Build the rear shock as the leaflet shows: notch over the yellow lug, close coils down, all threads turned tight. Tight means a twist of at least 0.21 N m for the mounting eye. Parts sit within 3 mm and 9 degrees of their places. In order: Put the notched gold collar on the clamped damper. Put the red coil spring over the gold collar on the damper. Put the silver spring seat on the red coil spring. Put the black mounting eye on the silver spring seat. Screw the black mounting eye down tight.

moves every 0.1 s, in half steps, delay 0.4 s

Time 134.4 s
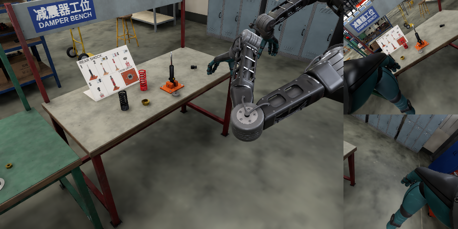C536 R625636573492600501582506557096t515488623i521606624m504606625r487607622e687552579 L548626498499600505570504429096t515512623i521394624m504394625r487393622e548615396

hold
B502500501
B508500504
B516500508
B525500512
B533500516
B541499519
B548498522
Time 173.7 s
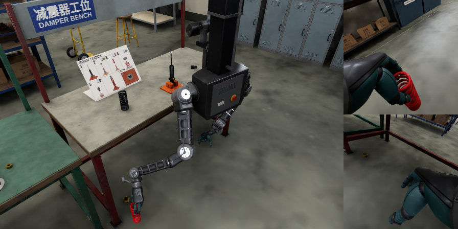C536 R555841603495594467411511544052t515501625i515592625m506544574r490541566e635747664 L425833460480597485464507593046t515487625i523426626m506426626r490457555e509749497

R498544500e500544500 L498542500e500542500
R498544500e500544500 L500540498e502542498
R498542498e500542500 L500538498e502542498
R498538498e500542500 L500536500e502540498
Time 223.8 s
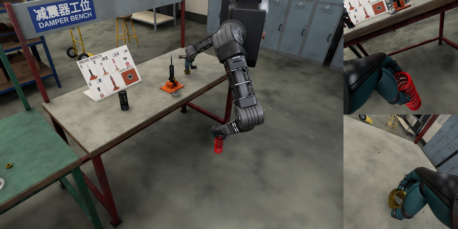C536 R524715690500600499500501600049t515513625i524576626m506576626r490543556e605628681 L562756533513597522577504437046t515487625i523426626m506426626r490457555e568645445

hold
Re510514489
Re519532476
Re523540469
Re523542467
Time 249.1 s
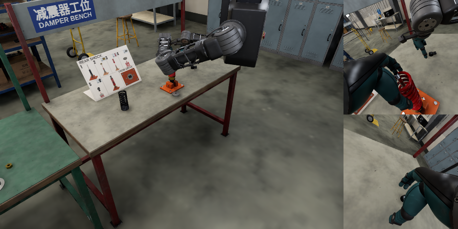C536 R516691702510599500490501600076t515501624i524592625m507593625r490540566e604649663 L488668648520597511521506402076t515499625i524408626m506408625r490460566e485623530

R523494556 L492432487
R527504564 L499430476500498498500
R526508558 L521438452501496494500
R518506543 L544446433501494490500
R509502521 L554468417499486490500e482508425
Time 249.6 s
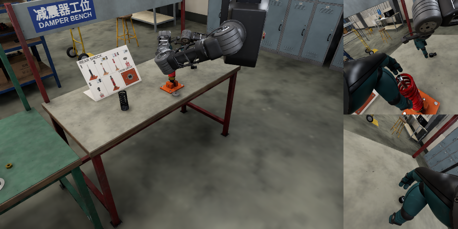C536 R518690706510599500490501600076t515501624i524592625m507593625r490540566e605648664 L487663648520597511521506402076t515499625i524408626m506408625r490460566e484621529

L553490412499478490500e489516420
R500500500 L543510423499472490500
L533528436501470490500
L526552443501460492500
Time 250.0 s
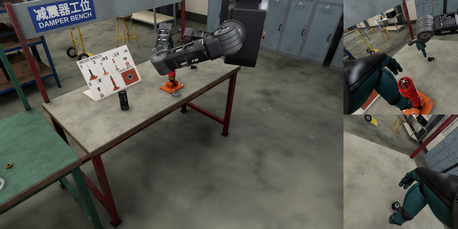C536 R523691717511599500490501600076t515501624i524592625m507593625r490540566e608645666 L491649639523597512524507403076t515499625i524408626m506407625r490460566e479619520

L522574443501448492500
L517590452503438492500
L509602463503432494500
L501608476503428496500e568576493
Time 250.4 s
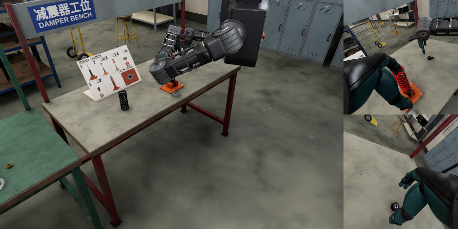C536 R523691718510599500490501600076t515501624i524592625m507593625r490540566e608645666 L500650622526595518542505410076t515499625i524408626m506407625r490460566e479624505

L496610487502426498500e571570512
L490612497502426500500e576566531
L489612507502426500500e580560548
L484608514502426500500e580548566
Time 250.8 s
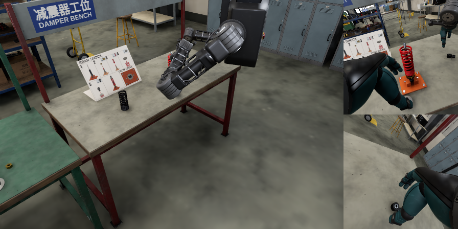C536 R523691718510599500490501600076t515501624i524592625m507593625r490540566e608645666 L503668612521593530577503436076t515499625i524408626m506407625r490460566e489639495

L483600518500428500500e576536577
L483582518500440500500
L488560516500456502500
L493534509498476502500
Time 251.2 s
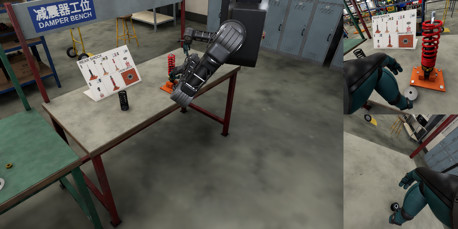C536 R523691718511599500490501600076t515501624i524592625m507593625r490540566e608645666 L501692611503592538599503485076t515499625i524408626m506407625r490460566e505653500

hold
hold
hold
L497522504
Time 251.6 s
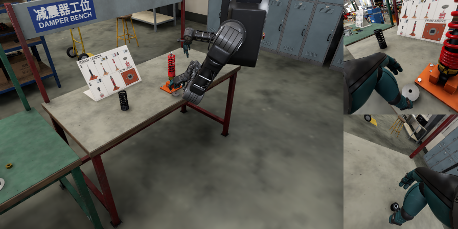C536 R523691718511599500490501600076t515501624i524592625m507593625r490540566e608645666 L497710614487592536596503528076t515499625i524408626m506407625r490460566e518659514

L495544509
L494554511e507496519
L496550516t500496500i500504500m500505500e496490526
L494540515e488486527
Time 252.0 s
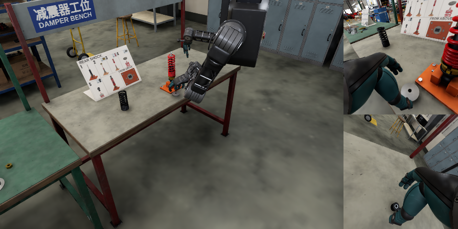C536 R523691718511599500490501600076t515501624i524592625m507593625r490540566e608645666 L497711614485592535595503532076t515499625i524408626m506407625r490460566e520659516

L494530511t500496500i500504500m500505500e485486524
L497516506t499496500i500504500m500505500e488492512
Re503496505 Lt499496500i500504500m500505500e495498503
Lt500496500i500504500m500505500
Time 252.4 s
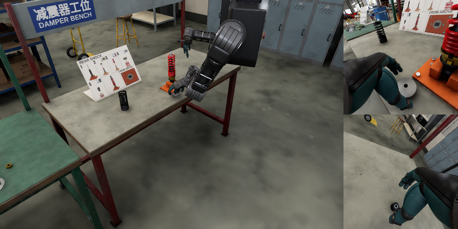C536 R523691718511599500490501600076t515501624i524592625m507593625r490540566e608645666 L496721617485592535595503531075t515498625i524408626m506408625r490460566e521658520

Lt500496500i500504500m500505500
Lt500496500i500504500m500505500
Lt500496500i500505500m500505500
Lt500496500i500505500m500505500
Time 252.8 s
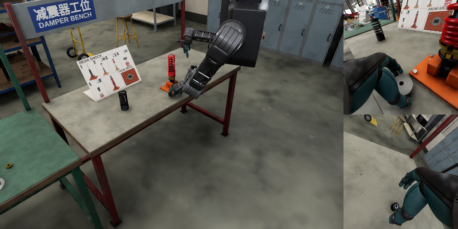C536 R523691718511599500490501600076t515501624i524592625m507593625r490540566e608645667 L495725618485592535595503532064t515493625i524414626m506414625r490460566e519656523

Lt500496500i500505500m500505500
Lt500501500i500501500m500505500
Lt500497500i500501500m499501500
Lt500492499i500503499m499503499r500500498
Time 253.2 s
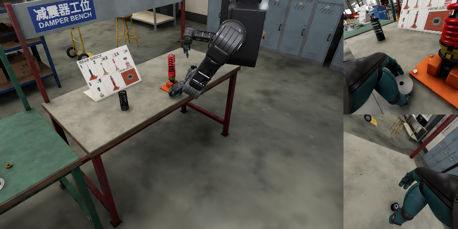C536 R523691718510599500490501600076t515501624i524592625m507593625r490540566e608645667 L495725618485592535595503531054t515488625i524419626m507419625r490460566e519656523

Lt501487499i499505499m499504499r500500497
Lm500505499
Lt501488499i499507500m500507499r500500497
Lr500500497
hold
Lr500500497
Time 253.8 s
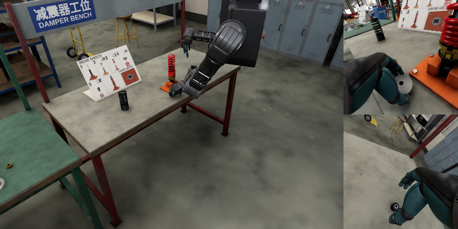C536 R523691718510599500490501600076t515501624i524592625m507593625r490540566e608645667 L495725618485592535595503531050t515486624i524422625m506421625r490460564e519656523

hold
L500496500
L500474500500502500500r500499498e481492493
L498446502500506500500e467488487
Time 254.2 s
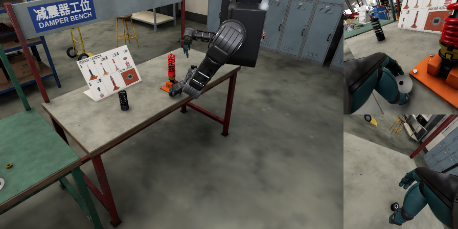C536 R523691718510599500490501600076t515501624i524592625m507593625r490540566e608645667 L495725618485592535595503531049t515486625i524422626m507421625r490460560e519656523

L495416503500510500500e461488478
L497398504500514500500r500499499e459486476
L497388506500518500500e448474481
L495388507500522500500e445468486
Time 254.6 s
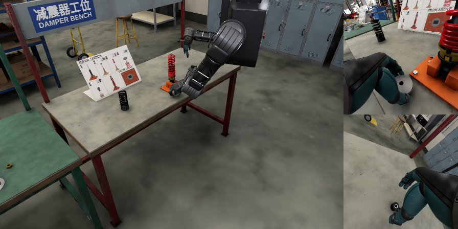C536 R523691718511599500490501600076t515501624i524592625m507593625r490540566e608645667 L495722618486592535595503530049t515486625i524423626m506422625r490459557e517656523

L494388511500526500500r500499499e449466489
L496390514500530500500e453466491
L493390519500534500500e452462493
L491390523500536500500e454460498
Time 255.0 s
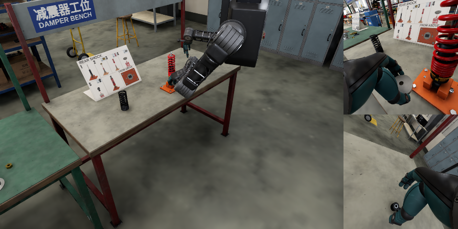C536 R523691718511599500490501600076t515501624i524592625m507593625r490540566e608645667 L495700619490592537598503519049t515486625i524423626m506422625r490458556e508652518

L490392529500542500500e453454502
L491396535500548500500e455450504
L487400547502554498500e456444508
L484410556502558498500
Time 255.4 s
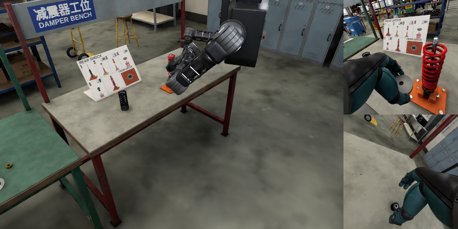C536 R523691718510599500490501600076t515501624i524592625m507593625r490540566e608645667 L494676623498592538600503496049t515486625i524423626m506422625r490457555e497645516

L483434562502554500500
L485460563502546500500t500488498
L486486559500536498500
L487504551500526498500
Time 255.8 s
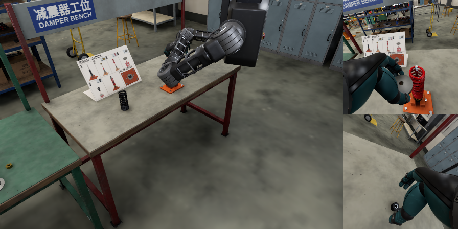C536 R523691718511599500490501600076t515501624i524592625m507593625r490540566e608645667 L492654632513592537592503461049t515486625i524423626m506422625r490457555e488634518

L492508531
L496504512502504500500
hold
hold
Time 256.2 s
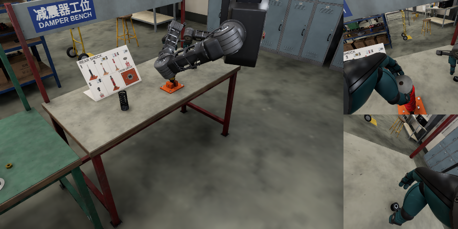C536 R523691718511599500490501600076t515501624i524592625m507593625r490540566e608645667 L489647644524592531575503434049t515486624i524423626m506422625r490457555e484625524

hold
hold
L499514504
L499524510500500502500
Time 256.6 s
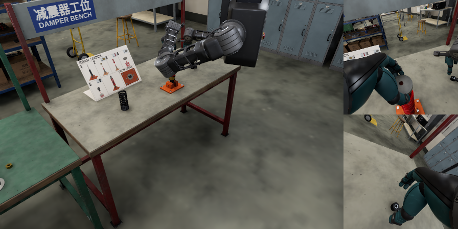C536 R523691718511599500490501600076t515501624i524592625m507593625r490540566e608645667 L489648647525592531572504431049t515486624i524423626m506422625r490457555e485624526

L499524508
L499516504
L498514500
L500514500
L500520500
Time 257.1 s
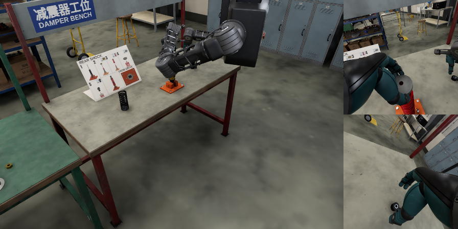C536 R523691718511599500490501600076t515501624i524592625m507593625r490540566e608645667 L489651648524592531572504431049t515486624i524423626m506422625r490457555e485625527

L500524500e500502498
L500522500
L500518500
L502520500
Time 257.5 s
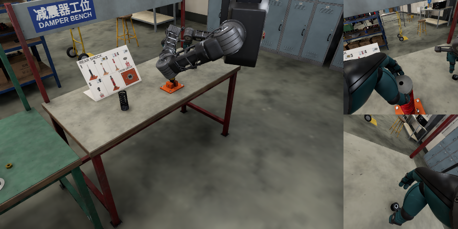C536 R523691718511599500490501600076t515501624i524592625m507593625r490540566e608645667 L488654648524592531572504431049t515486624i524423626m506422625r490457555e486627526

L500518500
hold
hold
L500502500
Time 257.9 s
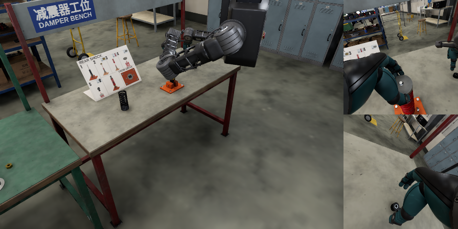C536 R523691718511599500490501600076t515501624i524592625m507593625r490540566e608644667 L488659648524592531573504431049t514486624i524423626m506422625r490457555e487628526

hold
Lt501491499i500504499m500504499
Lt500497500i500501500m500501500
Lt500501500i500499500m500499500
Lt500503500i500497500m500497500
Lt500505500i500495500m500495500
Lt500514500i500485500m500486500r500502505
Lt500510500i500487500m500488500r500503506
Lt500506500i500492499m500492500r500503507
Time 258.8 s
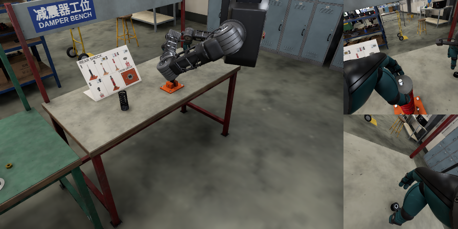C536 R523691718511599500490501600076t515501624i524592625m507593625r490540566e608645667 L488661648524592531572504431051t515488624i524422626m506421625r490457555e487629526

Lr500500506
hold
hold
Lt501499500r500500501
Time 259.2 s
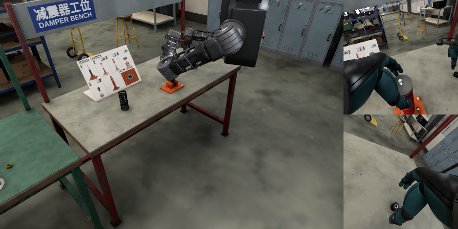C536 R523691718511599500490501600076t515501624i524592625m507593625r490540566e608645667 L488661648524592531572504431075t514499624i524409626m507409626r490459559e487629526

hold
hold
R503514510502504488500t500513500i500489500m500488500 L495480493
R505532523503510476500t501509500i500495500m499496500r500500499 L488458484
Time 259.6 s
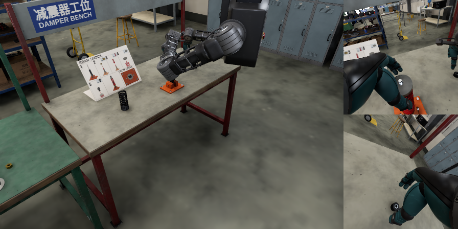C536 R523691718511599500490501600076t515501624i524592625m507593625r490540566e608645667 L488661648524592531572504431077t515499624i524408625m507407625r490460565e487629526

R503548533503514466500t500504500i500496500m500497500r499500500 L481442475500498500500
R509560540502516460500t500504500i500496500m500495500r499500500 L480436467498496500500
R513566538501516462500i500495500m500495500r500500501 L480430457498494500500
R514566532500512468500m500495500r501500500 L475426446500492498500e471472462
R513556520501508476500t500508500i500496500m500497500 L474426440500488498500
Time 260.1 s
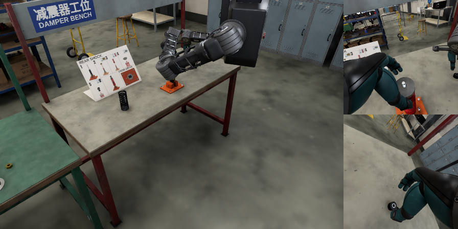C536 R524695721522598501495501600061t515510624i524585625m506586625r490540566e604645667 L487655646524592531573504431076t515499624i524408625m507407625r490460566e486628524

R513540510502504486500t501519497i499491499m500491498r500500497 L473426436500484498500
R509522505501502494500t500504500i500497500m500497500r500500499 L475430436498482498500
Rt500494500i500503500m500502500r500500501 L475432434498482498500
L475432436498482498500
